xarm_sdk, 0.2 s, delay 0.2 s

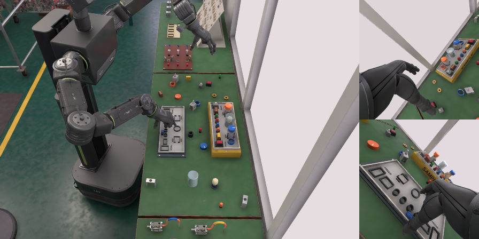R 462 -143 48, 0 1 -100, 89 45 0, 58, tips 13 -10 103, 13 85 105, 5 36 63, -8 34 56, -18 33 50. L 553 134 295, 0 0 -100, -100 0 0, 81, tips 13 11 103, 20 -89 104, 5 -90 105, -8 -34 55, -18 -32 51. Base. Camera 780 -1011 1090, -19 65 -74, 96 28 1
right.set_servo_cartesian([462.0, -143.2, 48.1, 180.0, -0.3, 116.6])
right.set_gripper_position(611)
right.move_thumb(12.7, -10.0, 103.4)
right.move_index(12.9, 84.6, 105.2)
right.move_middle(5.3, 36.4, 63.0)
right.move_ring(-8.0, 33.6, 55.5)
right.move_little(-18.0, 33.2, 49.7)
left.set_servo_cartesian([552.7, 134.0, 295.1, 179.9, 0.0, -89.9])
left.set_gripper_position(850)
left.move_thumb(12.7, 10.6, 103.2)
left.move_index(19.7, -89.0, 104.3)
left.move_middle(5.4, -89.5, 105.2)
left.move_ring(-8.3, -33.8, 55.5)
left.move_little(-17.6, -32.5, 50.6)
base.move(0.0, 0.0, 0.0)

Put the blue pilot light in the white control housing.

right.set_servo_cartesian([454.9, -151.8, 49.9, 180.4, -0.3, 146.9])
right.set_gripper_position(364)
right.move_thumb(12.9, 7.8, 104.7)
right.move_index(13.0, 68.2, 105.0)
right.move_middle(5.0, 36.5, 62.4)
right.move_ring(-8.0, 33.6, 55.7)
right.move_little(-17.9, 33.2, 49.8)
left.set_servo_cartesian([552.7, 133.9, 295.2, 179.9, 0.0, -89.9])
left.move_thumb(12.6, 10.3, 103.3)
left.move_index(19.2, -89.1, 104.2)
left.move_middle(5.5, -89.6, 105.2)
left.move_ring(-8.4, -33.8, 55.2)
left.move_little(-17.1, -32.5, 51.2)
